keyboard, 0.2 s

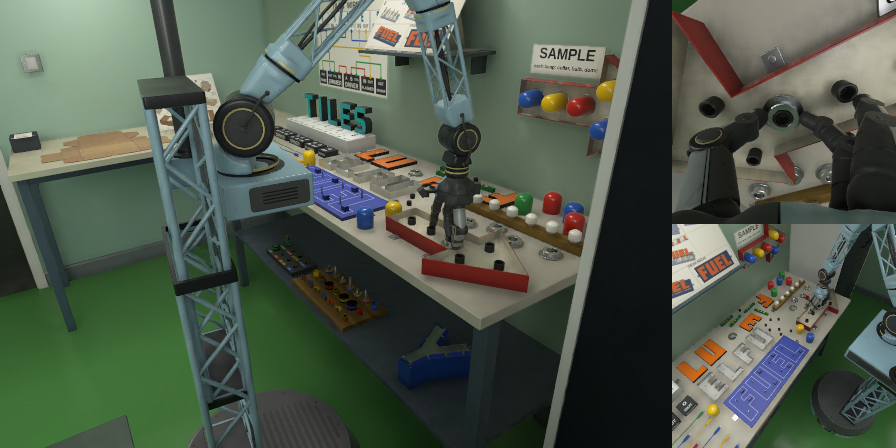R 296 579 1156, 0 100 0, -5 0 100, 42, tips 0 -34 176, 30 98 176, 0 31 178, -30 98 176. Camera 630, -2 42 91, 100 4 0

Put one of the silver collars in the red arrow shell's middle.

> thumb 0 -5 1 middle 0 8 2
